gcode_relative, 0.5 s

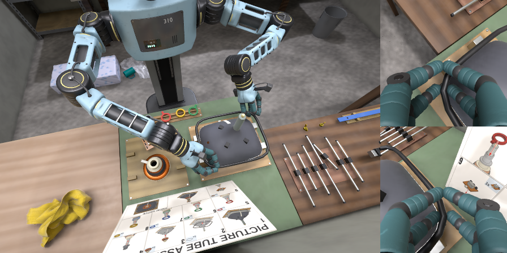R 654 50 114, 46 63 -63, 73 -67 -13, 0, tips 19 -7 130, 19 6 130, -19 11 132, -19 -12 131. L 490 288 111, 46 34 -82, 73 -67 14, 0, tips 19 6 130, 19 -7 131, -19 -11 132, -19 12 131. Base. Camera 769 -53 723, -42 11 -90, 27 96 -2

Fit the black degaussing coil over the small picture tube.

T1 G91 G1 X0.9 Y-2.8 Z-14.5 A14.6 B10.1 C0.2 S0.0
T2 G91 G1 X-1.6 Y3.4 Z-15.4 A-14.3 B-9.9 C-0.3 S0.0
T2 M100 (thumb) 0.0 1.6 -0.2
